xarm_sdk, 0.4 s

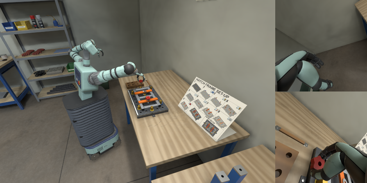R 537 -263 73, 1 0 -100, 77 -64 1, 34, tips 13 15 105, 18 62 105, 3 62 105. L 365 379 237, -1 -1 -100, -94 -34 1, 45, tips 12 -10 105, 18 -68 105, 4 -68 105. Base. Camera -190 -1317 762, 45 71 -54, 82 -57 -5
right.set_servo_cartesian([537.3, -263.0, 73.2, 179.5, -0.7, 50.6])
right.set_gripper_position(363)
right.move_thumb(13.3, 15.0, 104.6)
right.move_index(17.8, 62.0, 105.2)
right.move_middle(3.5, 62.2, 105.2)
left.set_servo_cartesian([365.4, 379.3, 236.6, 179.3, -0.1, -70.2])
left.set_gripper_position(474)
left.move_thumb(12.4, -10.3, 104.8)
left.move_index(17.8, -67.7, 105.0)
left.move_middle(3.6, -68.0, 105.2)
base.move(0.0, 0.0, 0.0)

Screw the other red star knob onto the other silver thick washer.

right.set_servo_cartesian([489.7, -353.1, 85.7, 179.7, -0.2, 50.4])
right.set_gripper_position(209)
right.move_thumb(14.8, 34.8, 100.5)
right.move_index(17.6, 50.2, 103.1)
right.move_middle(3.2, 55.3, 103.3)
left.set_servo_cartesian([365.3, 379.2, 236.7, 179.3, 0.0, -70.2])
left.set_gripper_position(476)
left.move_thumb(12.6, -9.6, 104.7)
left.move_index(17.7, -67.5, 105.8)
left.move_middle(3.6, -67.4, 105.2)
base.move(-0.1, 0.1, 0.0)
